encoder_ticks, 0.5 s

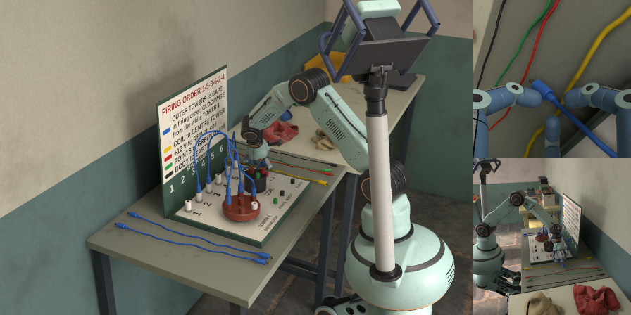R joints 17 35 93 -47 39 -71, 503 -294 30, 5 -54 -84, 0 84 -54, 27, tips 0 -22 133, 19 11 133, -18 11 132. Torso joints 193. Base. Camera -289 1432 1048, 41 -78 -47, -88 -47 0
2242,2450,3104,1519,2487,1239,27,0,-22,133,19,11,133,-18,11,132,193,0,0,2048

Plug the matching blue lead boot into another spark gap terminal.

2236,2477,3087,1393,2536,1337,27,0,-22,132,19,11,132,-18,11,132,193,0,0,2048
